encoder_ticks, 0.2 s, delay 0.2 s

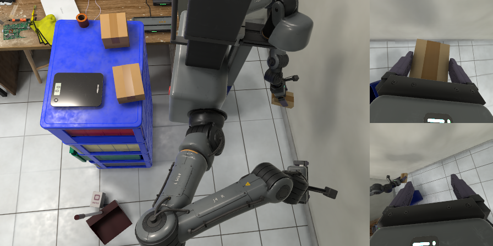R joints 41 125 -12 142 -45 25 -30, 371 -331 1313, 58 26 -77, 10 -96 -24, 94. L joints 80 44 -124 109 -19 -46 -49, 511 193 875, 61 -8 -79, -3 -100 8, 88. Torso joints 495. Base. Camera -57 -490 2149, 3 34 -94, 99 10 7
2515,3474,1912,3661,1538,2332,1702,94,2960,2553,634,3286,1826,1527,1493,88,495,0,0,2048

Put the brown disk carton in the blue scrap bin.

2515,3474,1913,3662,1538,2332,1702,94,2849,2664,638,3276,1961,1512,1395,78,495,0,0,2048
